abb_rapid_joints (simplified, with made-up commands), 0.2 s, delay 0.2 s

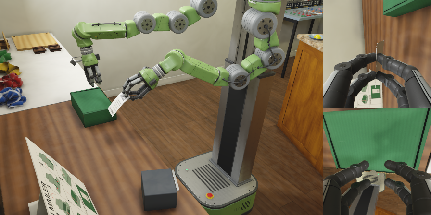R joints 9 62 19 11 52 -123 124, 676 -251 154, -11 18 -98, 0 -98 -18, 26, tips 19 -21 147, 18 21 147, -18 21 146, -18 -20 146. L joints -18 -29 72 71 12 -69 29, 626 49 214, 82 -16 -55, -55 5 -84, 0, tips 18 4 146, 18 -7 147, -18 -7 146, -18 4 146. Torso joints 715. Base. Camera 1056 1095 800, -43 -75 -50, -88 48 3
T_ROB_R: MoveAbsJ [9.0,62.1,18.7,10.7,51.7,-122.7,123.9], v10, fine, tool0;
T_ROB_R: g_MoveTo 25.6;
T_ROB_R: Set_thumb [18.5,-20.9,146.8];
T_ROB_R: Set_index [18.4,20.6,146.5];
T_ROB_R: Set_middle [-18.4,20.8,146.4];
T_ROB_R: Set_ring [-18.4,-20.2,146.2];
T_ROB_L: MoveAbsJ [-18.0,-28.8,72.5,71.4,11.7,-68.6,29.4], v10, fine, tool0;
T_ROB_L: g_MoveTo 0.0;
T_ROB_L: Set_thumb [18.2,4.0,146.4];
T_ROB_L: Set_index [18.4,-7.1,146.5];
T_ROB_L: Set_middle [-18.4,-7.2,146.0];
T_ROB_L: Set_ring [-18.4,4.1,145.8];
Set_torso [714.6];
Set_base [0.0,0.0,0.0];

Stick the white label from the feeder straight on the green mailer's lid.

T_ROB_R: MoveAbsJ [9.1,64.0,16.1,10.8,51.2,-121.8,123.8], v60, fine, tool0;
T_ROB_R: g_MoveTo 25.3;
T_ROB_R: Set_thumb [18.5,-20.2,146.9];
T_ROB_R: Set_index [18.4,20.1,146.6];
T_ROB_R: Set_middle [-18.4,20.3,146.7];
T_ROB_R: Set_ring [-18.4,-20.5,146.2];
T_ROB_L: MoveAbsJ [-32.4,-17.4,69.7,61.0,-2.3,-73.3,49.0], v300, fine, tool0;
T_ROB_L: Set_thumb [18.2,-7.6,140.3];
T_ROB_L: Set_index [18.4,10.7,137.1];
T_ROB_L: Set_middle [-18.4,7.8,137.9];
T_ROB_L: Set_ring [-18.4,-10.7,137.6];
Set_base [-0.1,0.0,0.0];
